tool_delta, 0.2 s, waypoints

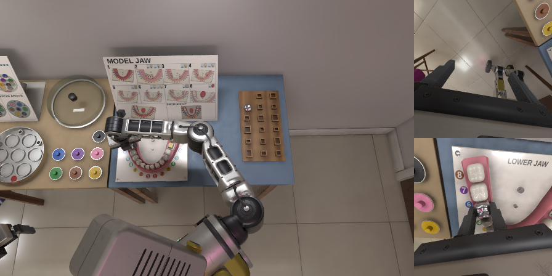R -320 1149 358, 0 100 0, 95 0 32, 29. L -591 948 -10, 0 100 0, 79 0 61, 110. Base. Camera 1207, -1 95 32, 100 1 0

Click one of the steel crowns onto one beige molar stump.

R500500506500500500471 B500500500
